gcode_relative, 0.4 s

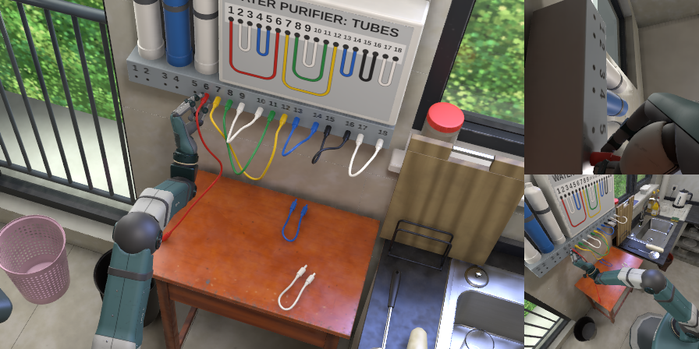R 755 129 428, 85 -32 42, -15 63 77, 1, tips 14 35 124, 16 58 126, 7 45 63. Base. Camera -333 -455 1649, 59 22 -78, 40 -91 4

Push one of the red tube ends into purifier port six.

G91 G1 X-6.3 Y-1.2 Z-0.5 A1.0 B0.4 C1.0 S0.0
M100 (thumb) -0.4 -3.5 2.5
M100 (index) -1.0 3.8 3.0
